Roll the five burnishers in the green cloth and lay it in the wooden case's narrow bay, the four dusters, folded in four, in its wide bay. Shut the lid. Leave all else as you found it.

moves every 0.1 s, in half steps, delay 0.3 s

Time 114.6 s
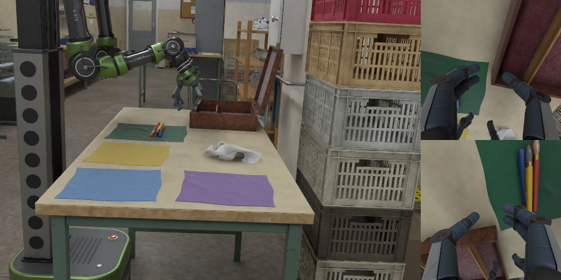C514 R480582706500600499401500517041t500471645i512528647m488529647e384543676 L480582743500600500599500511039t500529645i512473646m488472647e386543777

hold
B499498500
B494490499
B486476499
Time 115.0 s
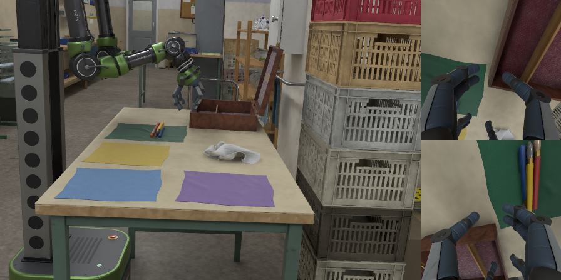C514 R480582707500600500401500516041t500471645i512528647m488529647e384543676 L480582744500600500599500512039t500529645i512473646m488472647e386543777

B479464499
B476458498
B477460497
B482468498
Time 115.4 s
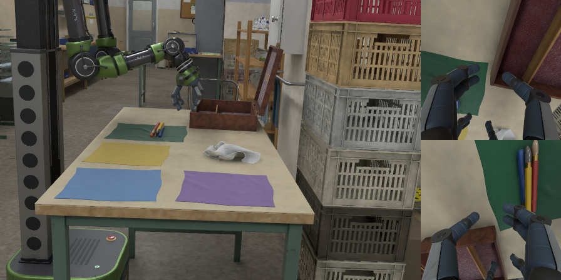C514 R477582701500600499401500516041t500471645i512528647m488529647e378543667 L477583739499600499599501511039t500529645i512473646m488472647e380543768

B490482500
hold
hold
hold
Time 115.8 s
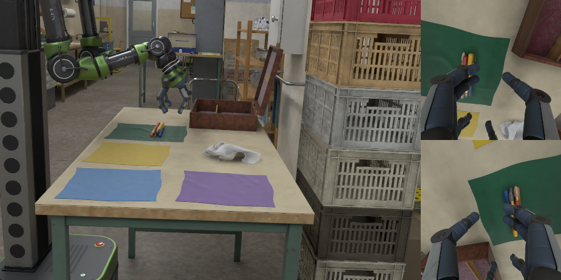C514 R465582681501600501401501517041t500471645i512528647m488529647e370543653 L466581718500600501599499511039t500529645i512473646m488472647e373543754

hold
hold
hold
hold
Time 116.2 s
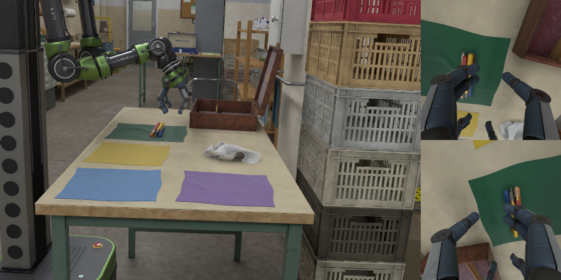C514 R467582685500600499401500517041t500471645i512528647m488529647e371543654 L468583722500600500599501511039t500529645i512473646m488472647e373543755

hold
hold
hold
hold
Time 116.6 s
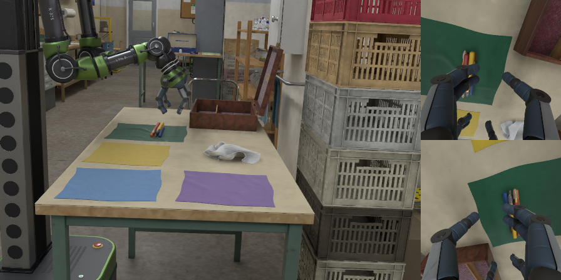C514 R466582683500600500401500517041t500471645i512528647m488529647e370543654 L467582720500600501599500511039t500529645i512473646m488472647e373543754

hold
hold
R500506500 L500506500
R503514501500498500500 L503514501500502500500
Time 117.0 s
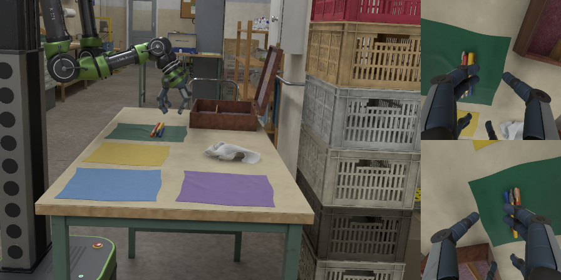C514 R466582684500600500401500517041t500471645i512528647m488529647e370543654 L467582721500600500599500511039t500529645i512473646m488472647e373543755

R504524501500496500500 L503524501
R504528501 L503528501500504500500
R504532501500494500500 L504532501500504500500
R504534501 L504534501500506500500
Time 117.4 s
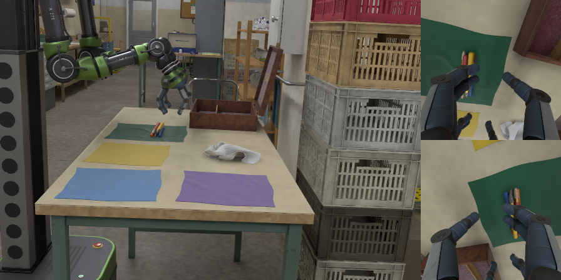C514 R467583683500600500401500516041t500471645i512528647m488529647e371543654 L467583721500600500599500510039t500529645i512473646m488472647e373543755

R504536501500494500500 L504536501
R504538501500494500500 L504538501499504498500
R504538501502494499500 L504538501499504498500
R504538501 L504538501499506498500
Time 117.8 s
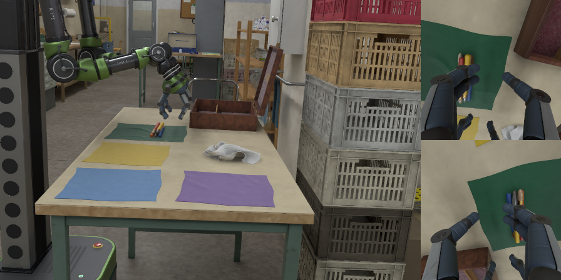C514 R468589683500600500401500514041t500471645i512528647m488529647e371543654 L468589721500600500600500508039t500529645i512473646m488472647e373543755

R504536501502496499500 L504536501
R504536501500496500500 L504536501500504500500
R504532501499496498500 L504532501500504500500
R503530501499496498500 L503530501
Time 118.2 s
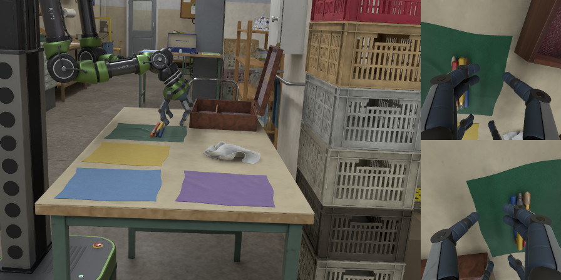C514 R469595684500600500401500511041t500471645i512528647m488529647e371543654 L470595721500600500600500505039t500529645i512473646m488472647e373543755

R503526501 L501526502
R500522500500498500500 L500522500
R500518500 L500518500
R500514500 L498514501
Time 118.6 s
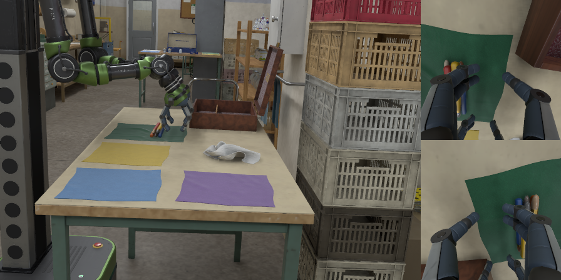C514 R470601684500600500400500508041t500471645i512528647m488529647e371543654 L470601721500600500600500503039t500529645i512473646m488472647e374543755

R500512500 L498512501
R498510501 L498510501
R497508499 L498508501
L497506499
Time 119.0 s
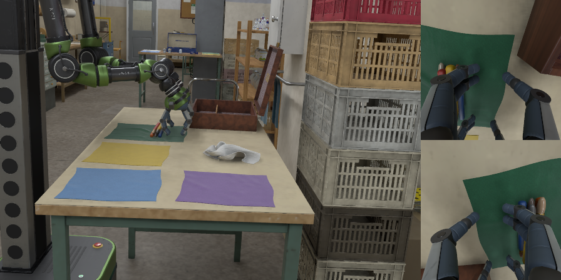C514 R470604684500600500400500508041t500471645i512528647m488529647e372543654 L471604721500600500600500503039t500529645i512473646m488472647e374543755

R497502499
hold
R498500501
hold
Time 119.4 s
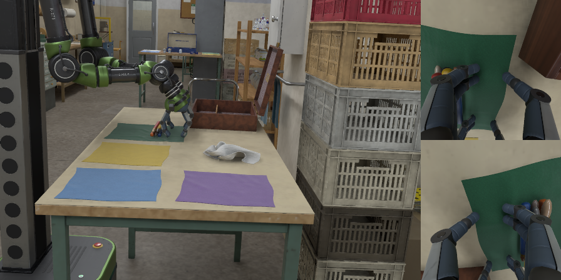C514 R470605684500600500400500508041t500471645i512528647m488529647e372543654 L471605721500600500600500503039t500529645i512473646m488472647e374543755

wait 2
R498500501 L498500501
R498504501 L498502501
R498506501 L498504501
R498508501 L498506501
R498508501m500499500 L500506500
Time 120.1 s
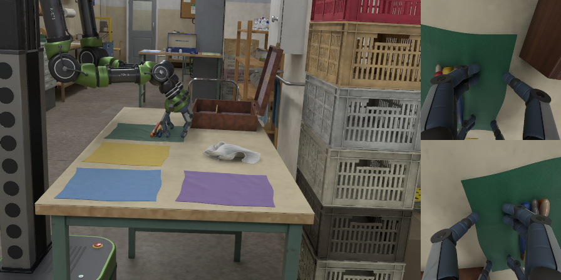C514 R470605684500600500400500508041t500471645i512528647m488529647e372543654 L471605721500600500600500503039t500529645i512473646m488472647e374543755

L500508500
L500506500
hold
Rt500505499i500496499m500496499 L498504501t500496500i500503500m500503500
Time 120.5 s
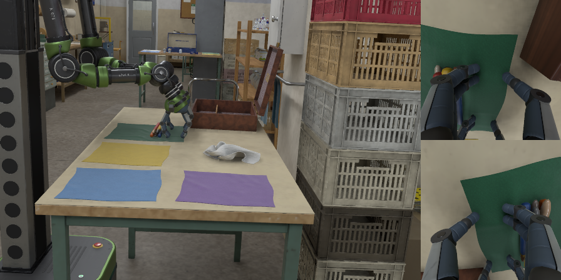C514 R470606684500600500400500508040t500471645i512528647m488528647e372543654 L470606721500600500600500503039t500529645i512473646m488472647e374543754

R497506499t500515496i500489497m500488497 Lt500486497i500511498m500511498
Rt500524492i500481495m500481495 Lt500477492i500518495m500518495
R497504499t500522492i500482495m500481495 Lt500479492i500517495m500518495
Rt500514495i500486497m500486497 Lt500488496i500512497m500512497
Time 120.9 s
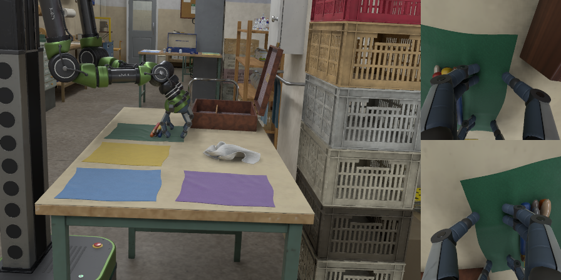C514 R470606684500600500400500508033t500475644i512525646m488525646e372543654 L471606721500600500600500503033t500525645i512475646m488474646e374543754

R498500501t500503501i500495500m500495500 Lt500500502i500503501m500503501
R498502501t500496504i500500502m500500502 L498500501t500505505i500498503m500499503
R498506501t500494505i500503503m500503503 L498502501t500506505m500497503
R498508501t500495504 L498504501
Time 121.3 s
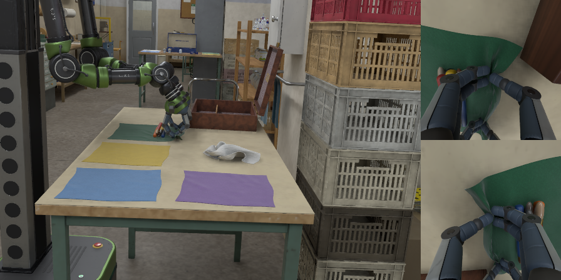C514 R470607684500600500400500508000t500496638i512508642m488508642e372543654 L471607721500600500600500503000t500506639i512491642m488491642e374543755

Rt500495503i500504503m500504503 Lt500503502i500498502
L500506500t500503502m500498502
R497508499t500495503m500504503 Lt500504502i500498502m500497502
Rt500495502i500505502m500505502 Li500497502
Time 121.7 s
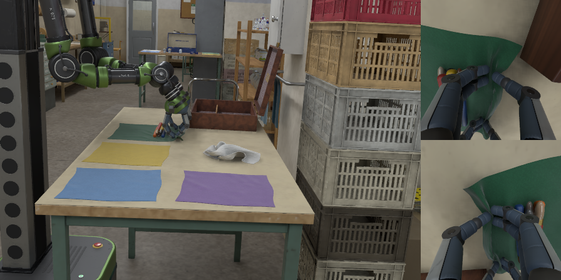C514 R470607684500600500400500508000t500492642i512508643m488508643e372543654 L471607721500600500600500503004t500511643i512489644m488489644e374543754

R497506499t500491503i500508503m500508503 L498506501t500507501i500494501m500494501
Rt500488503i500512503m500512503 Lt500510502i500491502m500491502
Rt500487503i500512503m500512503 Lt500511502i500490502m500490502
Rt500488502i500512502m500512502 L496504501t500510502i500490502m500490502
R495508498t500490502i500511502m500511502 Lt500509501i500490501m500490501
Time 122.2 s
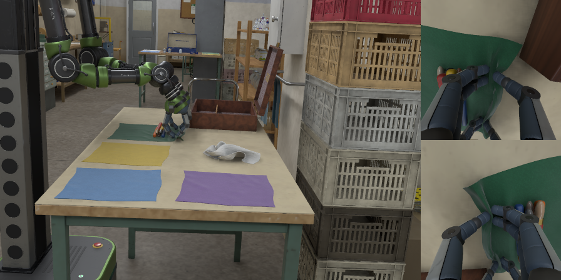C514 R470606684501600500400501508005t500488643i512511644m488510644e372543654 L471606721500600500600500503009t500513644i512488645m488488645e374543754

R493506498t500491502i500510502m500511502 Lt500507501i500491501m500491501
Rt500493502i500509502m500509502 Lt500506501i500492501m500493501
R496506499t500502499i500499500m500499500 Lt500498500i500501500m500501500
Rt500514495i500489497m500489497 Lt500485495i500512497m500512497
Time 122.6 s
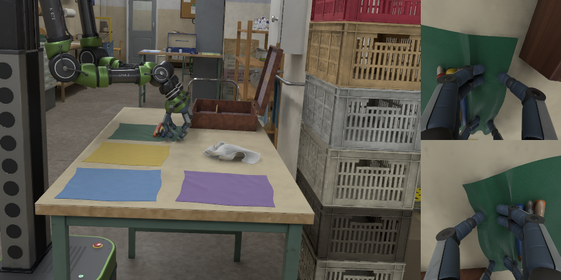C514 R470606684501600500400501508025t500478645i512520646m488520646e372543654 L471606721500600500600500503026t500523645i512480646m488479646e374543754

Rt500526489i500480493m500479493 L496504499t500473488i500522493m500522493
Rt500529485i500476490m500476490 Lt500470484i500525490m500525490
Rt500521488i500481492m500481492 Lt500480489i500519492m500519492
R498500501t500509496i500490497m500490497 L498500501t500493498i500509497m500509497
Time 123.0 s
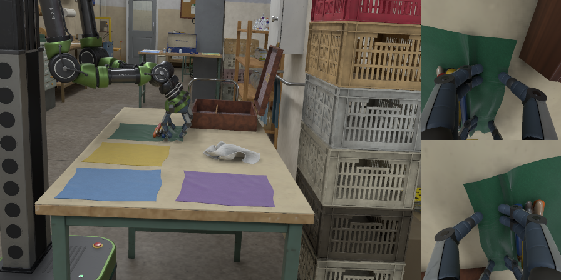C514 R470606684500600500400500508016t500484643i512517645m488517645e372543654 L471606721500600500600500503015t500515643i512483645m488483645e374543754

R496502499t500504501i500495500m500495500 L498502501t500500503i500504500m500504500
R496504499t500499503i500499501m500499501 L498504501t500504505i500500502m500500502
R497508499t500496504i500501502m500501502 Lt500507506i500497503m500497503
Rt500495504i500502502m500502502 Lt500518508i500485505m500485505
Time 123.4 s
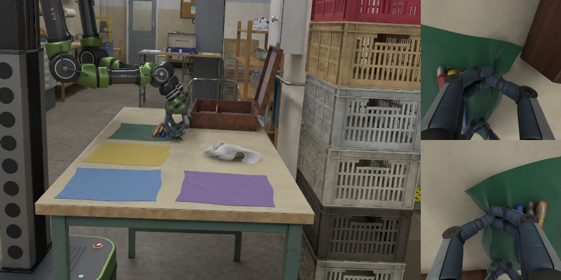C514 R470607684500600500400500508000t500496638i512506642m488506642e372543654 L471607721500600500600500503000t500500636i512496641m488496641e374543754

R500500500500500500500t500495503i500503502m500503502 L500500500t500517506i500483504m500482504
Lt500515504i500481504m500481504
Ri500502502m500502502 Lt500511502i500485503m500485503
Rt500498501 Lt500508502i500488503m500489503
